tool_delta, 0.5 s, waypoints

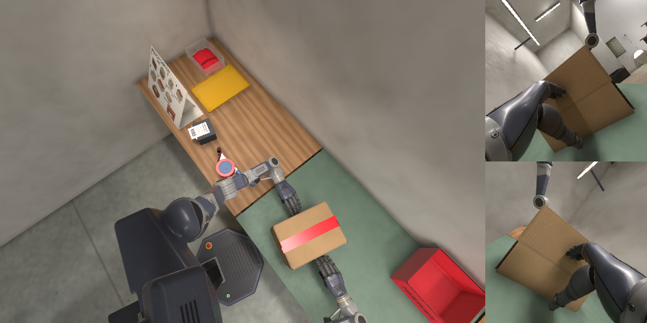R 307 1161 -109, -30 69 66, -28 -73 62, 96, tips 15 -12 123, 21 102 125, 4 103 125, -13 107 121, -28 104 102. L 182 1161 162, 31 68 -67, -29 73 62, 96, tips 15 12 123, 21 -103 125, 4 -104 126, -12 -107 121, -28 -105 102. Base. Camera 1266, -4 94 33, 100 4 0

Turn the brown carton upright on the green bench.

R505528480497509510500t500500500i500509496m500509500r500501500l500500500 L504471481503509490500t500500500i501494498m499492499r500500500l500500500 B500500500
